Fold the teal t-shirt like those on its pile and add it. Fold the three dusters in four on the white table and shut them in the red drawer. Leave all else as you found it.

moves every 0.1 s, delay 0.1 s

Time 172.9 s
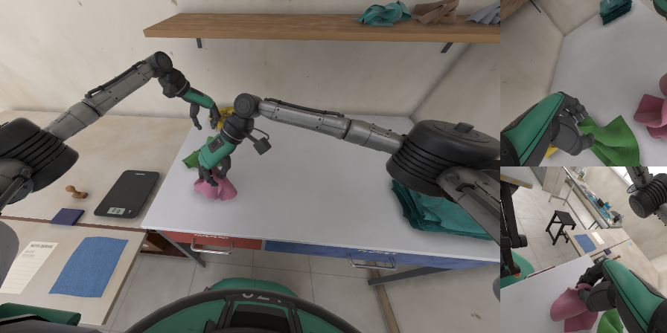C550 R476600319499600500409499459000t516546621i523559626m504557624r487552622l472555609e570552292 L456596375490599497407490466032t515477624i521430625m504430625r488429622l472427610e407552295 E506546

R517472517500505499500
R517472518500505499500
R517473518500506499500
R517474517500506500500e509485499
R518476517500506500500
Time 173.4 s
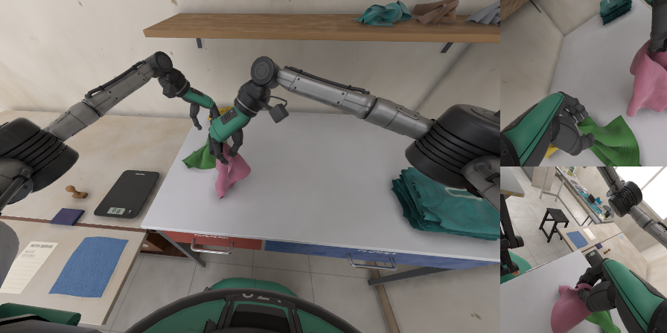C550 R484586327500600500405500468000t516546621i523559626m504557624r487552622l472555609e574546292 L456596375490599497407490466032t515477624i521430625m504430625r488429622l472427610e407552295 E506546

R519477518500506500500
R518478517500507500500
R519479518500508499500
R519479518500508499500
R519480518500508500500
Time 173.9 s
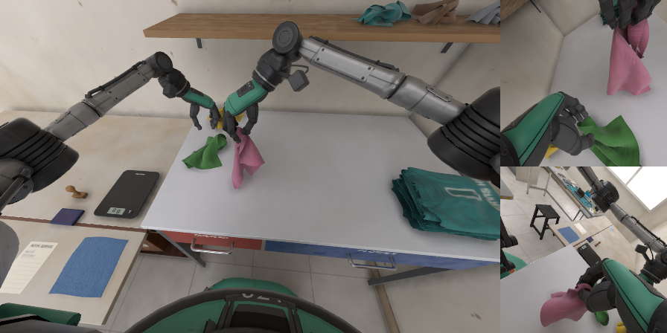C550 R493575336500600500402500479000t516546621i523559626m504557624r487552622l472555609e578540291 L456596375490599497407490466032t515477624i521430625m504430625r488429622l472427610e407552296 E506546

R520480518501508500500
R521481519500508500500
R521481519500507500500
R522482519500508500500e504489498
R522482520501508500500e504487498
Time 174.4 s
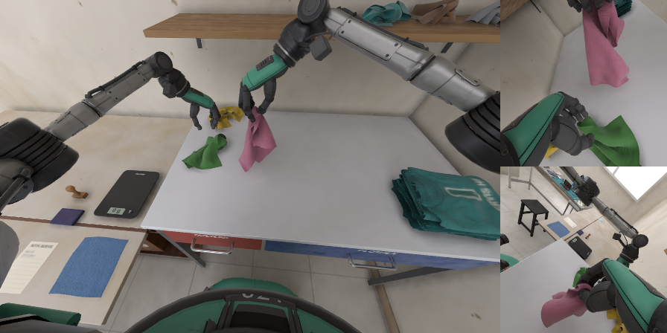C550 R504566346500600500400500492000t516546621i523559626m504557624r487552622l472555609e581536290 L456596375490599497407490466032t515477624i521430625m504430625r488429622l472427610e407552296 E506546

R523483520500508500500
R524485520500508500500
R524485521500508500500
R523486520501507499500
R514491512500504499500
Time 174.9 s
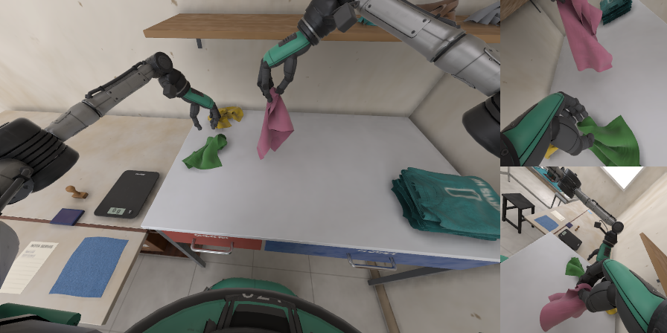C550 R515558356499600500400500506000t516546621i523559626m504557624r487552622l472555609e582531289 L456596375490599497407489466032t515477624i521430625m504430625r488429622l472427610e407552295 E506546

R506496504
R500499500
hold
hold
hold
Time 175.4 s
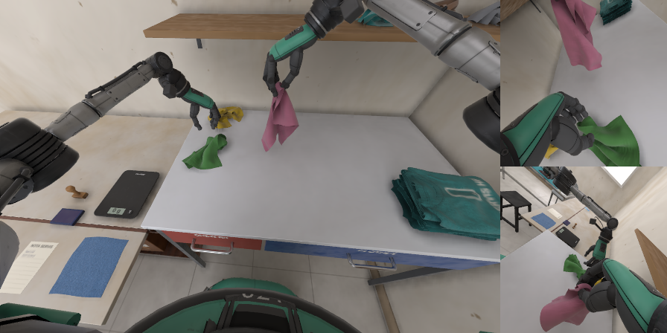C550 R518557358500600500400500509000t516546621i523559626m504557624r487552622l472555609e581529290 L456596375490599497407490466032t515477624i521430625m504430625r488429622l472427610e407552296 E506546

hold
hold
hold
hold
hold
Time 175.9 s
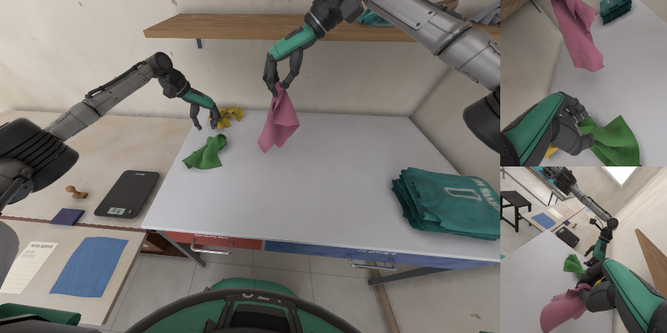C550 R518557358500600500400500509000t516546621i523559626m504557624r487552622l472555609e581529290 L456596375490599497407490466032t515477624i521430625m504430625r488429622l472427610e407552296 E506546

hold
hold
hold
hold
hold
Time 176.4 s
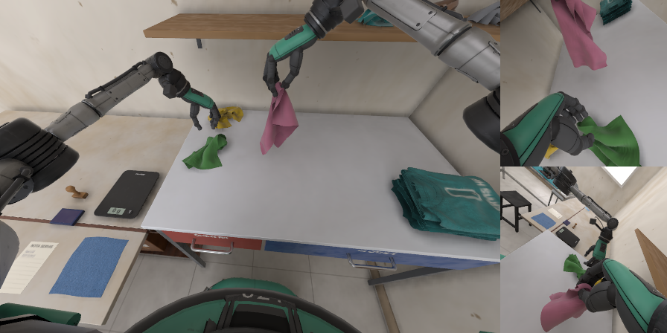C550 R518557358500600500400500509000t516546621i523559626m504557624r487552622l472555609e581529290 L456596375490599497407490466032t515477624i521430625m504430625r488429622l472427610e407552296 E506546

hold
hold
hold
hold
hold
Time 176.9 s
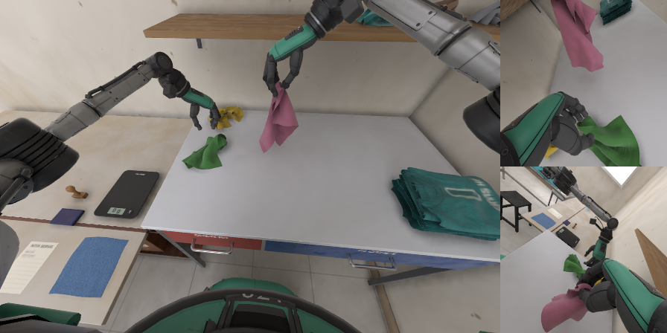C550 R518557358500600500400500509000t516546621i523559626m504557624r487552622l472555609e581529290 L456596375490599497407490466032t515477624i521430625m504430625r488429622l472427610e407552296 E506546

hold
hold
hold
hold
hold
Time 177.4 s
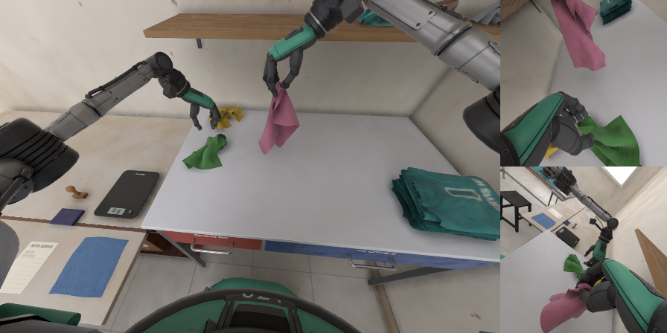C550 R518557358500600500400500509000t516546621i523559626m504557624r487552622l472555609e581529290 L456596375490599497407489466032t515477624i521430625m504430625r488429622l472427610e407552296 E506546

hold
hold
hold
hold
hold
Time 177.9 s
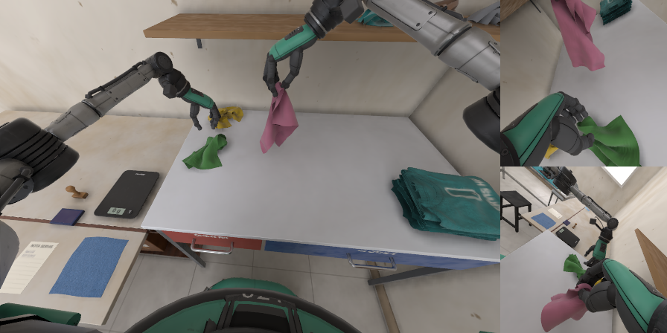C550 R518557358500600500400500509000t516546621i523559626m504557624r487552622l472555609e581529290 L456596375490599497407490466032t515477624i521430625m504430625r488429622l472427610e407552296 E506546

hold
hold
hold
hold
hold
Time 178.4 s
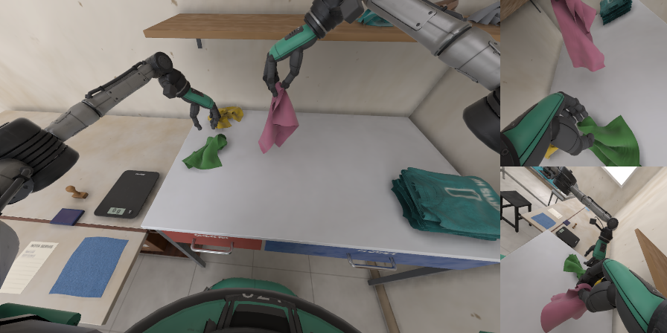C550 R518557358500600500400500509000t516546621i523559626m504557624r487552622l472555609e581529290 L456596375490599497407490466032t515477624i521430625m504430625r488429622l472427610e407552296 E506546

hold
hold
hold
hold
hold
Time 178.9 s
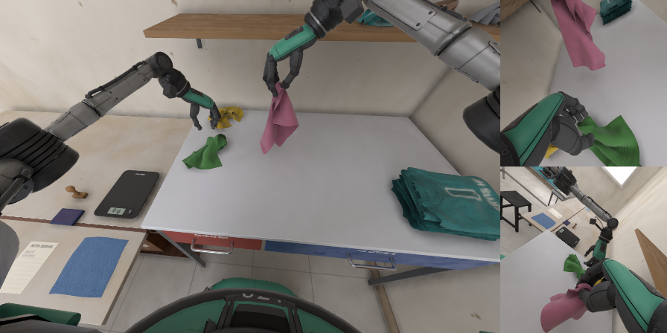C550 R518557358500600500400500509000t516546621i523559626m504557624r487552622l472555609e581529290 L456596375490599497407490466032t515477624i521430625m504430625r488429622l472427610e407552296 E506546

hold
hold
hold
hold
hold
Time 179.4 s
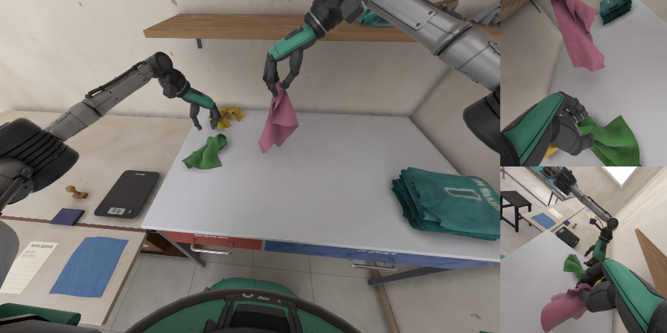C550 R518557358500600500400500509000t516546621i523559626m504557624r487552622l472555609e581529290 L456596375490599497407490466032t515477624i521430625m504430625r488429622l472427610e407552296 E506546

hold
hold
hold
hold
hold
R499502481500501500500
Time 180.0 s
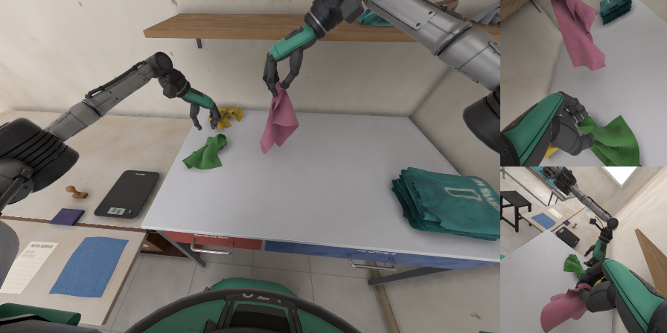C550 R518557358500600500400500509000t516546621i523559626m504557624r487552622l472555609e581529290 L456596375490599497407490466032t515477624i521430625m504430625r488429622l472427610e407552296 E506546

R498505462e534506484
R499507453e539506479
R500507454e533505480
R499507458500501501500e528505481
R498509462
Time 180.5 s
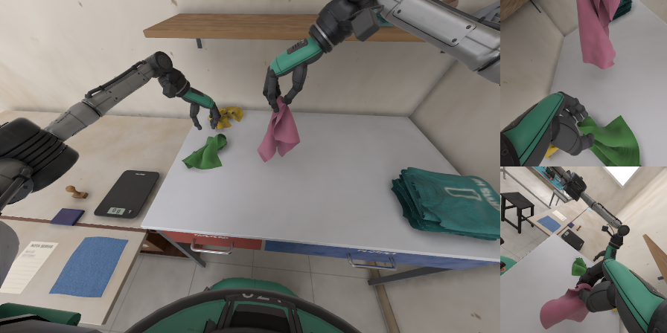C550 R517559341501600500400500510000t516546621i523559626m504557624r487552622l472555609e594531283 L456596376490599497407490466032t515477624i521430625m504430625r488429622l472427610e406552296 E506546

R498508466
R499510469
R499509472499501500500
R499509474
R499510478
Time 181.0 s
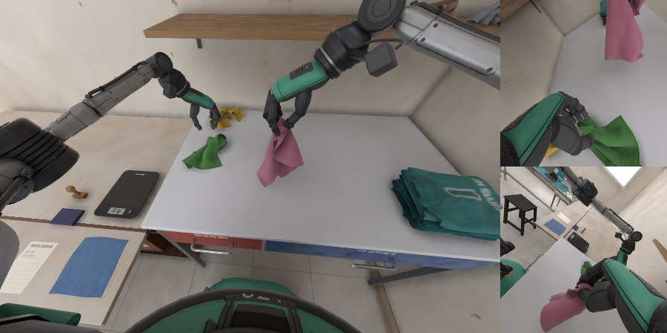C550 R517564325500600500401500511000t516546621i523559626m504557624r487552622l472555609e604534275 L456596375490599496407490466032t515477624i521430625m504430625r488429622l472427610e407552296 E506546

R500511481
R500511485
R500510488500501500500e506500493
R500511492
R500511495
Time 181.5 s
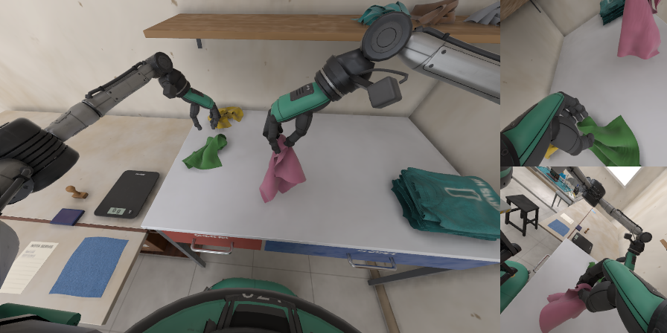C550 R516569316500600500401500512000t516546621i523559626m504557624r487552622l472555609e608536270 L456596376490599497407490466032t515477624i521430625m504430625r488429622l472427610e407552296 E506546

R500512499
R500513501501500500500
R500514504503500500500
R501514505503500500500
R501514507503500500500
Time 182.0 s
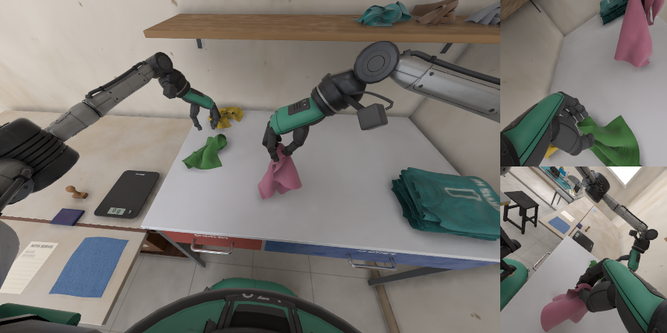C550 R516576317500600502401500512000t516546621i523559626m504557624r487552622l472555609e610538269 L456596376490599496407489466032t515477624i521430625m504430625r488429622l472427610e407552296 E506546

R501515509503500500500
R501515511504500499500
R501516513504500499500
R501515517504500499500
R502516521504500500500e496502505
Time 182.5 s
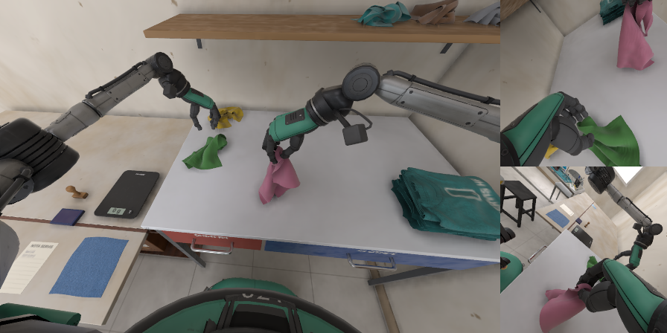C550 R517584322501600508401500512000t516546621i523559626m504557624r487552622l472555609e609542269 L456596376490599497407489466032t515477624i521430625m504430625r488429622l472427610e407552296 E506546

R502516524505500500500e494504506
R503517526505500499500e493506507
R502517526505500499500e492508507
R502519526505500499500e491509508
R502519526505500500500e492507507
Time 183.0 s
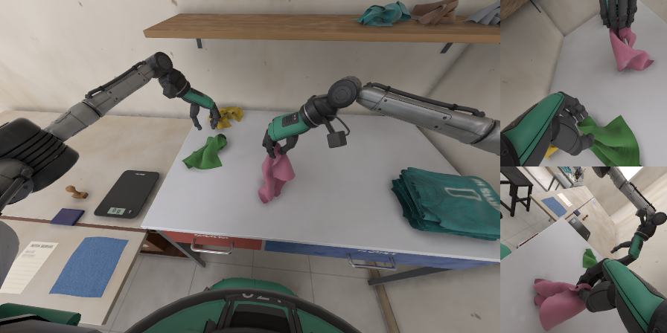C550 R518592335502599515401500512000t516546621i523559626m504557624r487552622l472555609e606544273 L456596375490599497407489466032t515477624i521430625m504430625r488429622l472427610e407552296 E506546

R503521527504500500500e490508508
R503522528504501500500
R503523528504501499500
R503524528504500499500
R503523528504500499500
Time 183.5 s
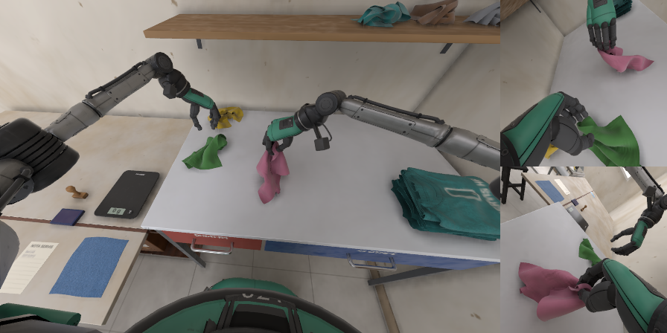C550 R520604349503598522401500513000t516546621i523559626m504557624r487552622l472555609e600549277 L456596376490599497407489466032t515477624i521430625m504430625r488429622l472427610e407552296 E506546

R502523527505500500500
R502522526505500500500
R502521524
R502520523502500500500
R502519521502500500500
